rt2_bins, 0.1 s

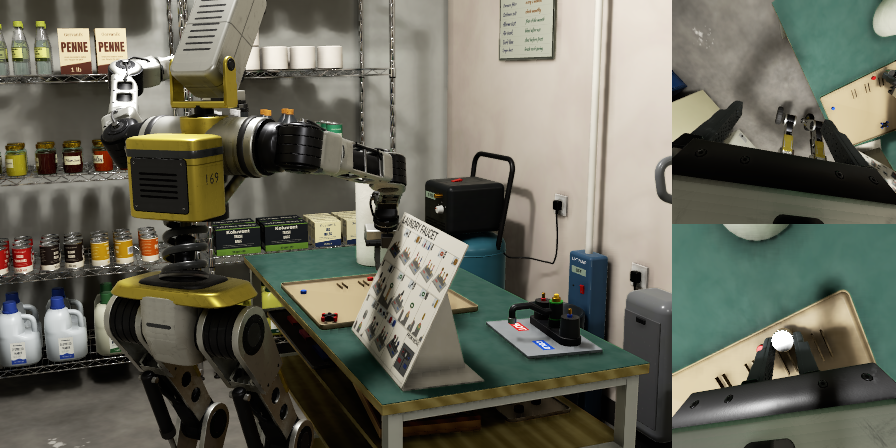R 626 -165 44, 24 14 -96, 50 -87 0, 27. L 511 264 409, 0 0 -100, 2 -100 0, 110. Base. Camera -1358 -988 581, 88 43 -19, 44 -90 -2

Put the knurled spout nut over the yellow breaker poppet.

0 120 116 135 128 128 128 255 128 128 128 128 128 128 0 128 128 128
